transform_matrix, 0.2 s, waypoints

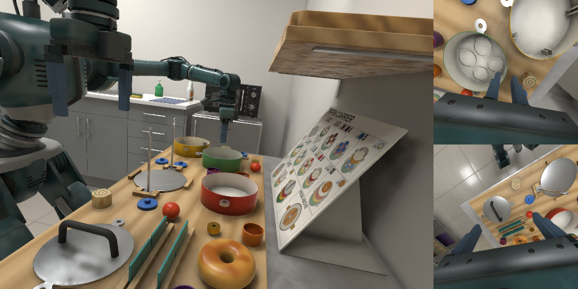R 386 -238 1064, 0 0 -100, 26 97 0, 110. L 539 280 916, 0 1 -100, -20 98 1, 23. Base. Camera 650 -600 1127, -14 96 -26, 98 18 11
right matrix: -0.967 0.255 0.001 0.386 0.255 0.967 0.001 -0.238 0.000 0.001 -1.000 1.064; gripper: 0.110
left matrix: -0.980 -0.197 0.000 0.539 -0.197 0.980 0.008 0.280 -0.002 0.008 -1.000 0.916; gripper: 0.023
base: 0.000 0.000 0.000

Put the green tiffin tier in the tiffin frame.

right matrix: -0.967 0.256 0.000 0.386 0.256 0.967 0.001 -0.239 0.000 0.001 -1.000 1.064
left matrix: -0.980 -0.197 -0.002 0.538 -0.197 0.980 0.002 0.280 0.002 0.002 -1.000 0.910
